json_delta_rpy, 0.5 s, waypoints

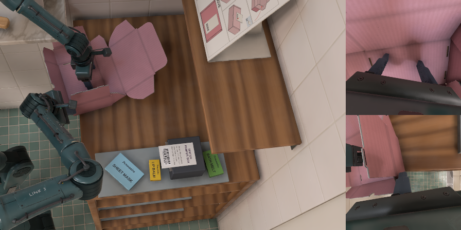R 398 95 823, 50 12 -86, -10 -98 -19, 0. L 512 220 776, 13 -7 -99, -44 -90 0, 76. Base. Camera 316 -525 2156, 27 32 -91, 90 -43 11

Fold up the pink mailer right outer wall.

{"right": {"position": {"x": -3.1, "y": -19.9, "z": -23.1}, "rotation": {"roll": -5.0, "pitch": -4.3, "yaw": -1.7}}, "left": {"position": {"x": -3.6, "y": 1.2, "z": -11.0}, "rotation": {"roll": -0.3, "pitch": 0.7, "yaw": -0.8}}, "base": {"forward": 0.0, "left": 0.1, "turn_left": 0.0}}
